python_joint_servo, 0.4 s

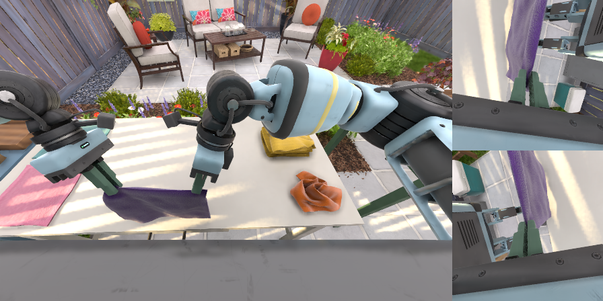R joints 109 15 -82 110 -72 76 7, 315 64 1038, -32 33 -89, 94 0 -33, 3. L joints 136 70 -112 127 -56 83 -35, 314 256 1037, -32 -31 -89, -94 1 34, 8. Torso joints 452. Base. Head 0 52. Camera 162 0 1360, 62 0 -78, 0 -100 0
right.servo_j([1.909, 0.263, -1.434, 1.922, -1.254, 1.335, 0.127])
right.gripper.move(0.003)
left.servo_j([2.371, 1.220, -1.949, 2.210, -0.972, 1.445, -0.612])
left.gripper.move(0.008)
torso.move(0.452)
base.move(0.000, 0.000, 0.000)
head.move(-0.001, 0.899)

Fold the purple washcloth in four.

right.servo_j([1.909, 0.263, -1.434, 1.921, -1.253, 1.335, 0.126])
right.gripper.move(0.004)
left.servo_j([2.370, 1.219, -1.949, 2.208, -0.971, 1.446, -0.612])
left.gripper.move(0.005)
head.move(0.001, 0.898)
